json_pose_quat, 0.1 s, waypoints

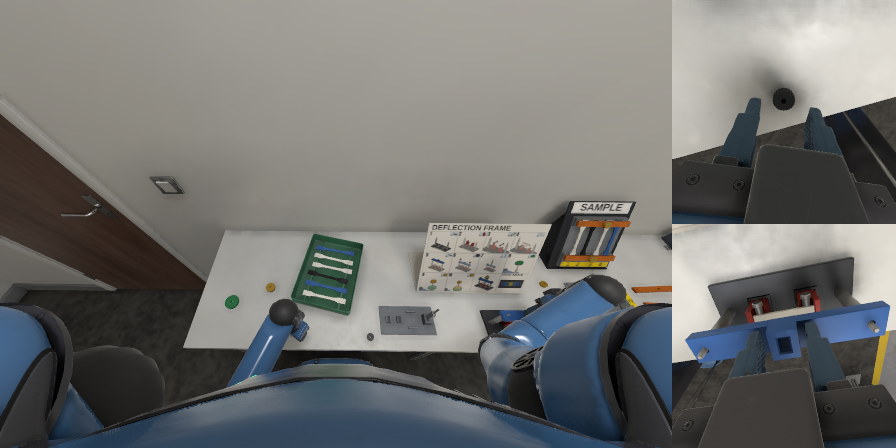R 299 -652 128, 0 0 -100, 0 -100 0, 42. L 262 136 52, -1 -1 -100, -51 -86 1, 46. Base. Head 0 54. Camera 103 0 897, 59 0 -81, 0 -100 0
{"right": {"position": [0.299, -0.652, 0.128], "rotation": [0.002, -1.000, 0.002, 0.000], "gripper": 0.042}, "left": {"position": [0.262, 0.136, 0.052], "rotation": [0.004, 0.964, -0.266, -0.003], "gripper": 0.046}, "base": [0.000, 0.000, 0.000], "head": [0.001, 0.942]}

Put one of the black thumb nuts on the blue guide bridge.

{"left": {"position": [0.262, 0.135, 0.029]}, "head": [0.005, 0.942]}
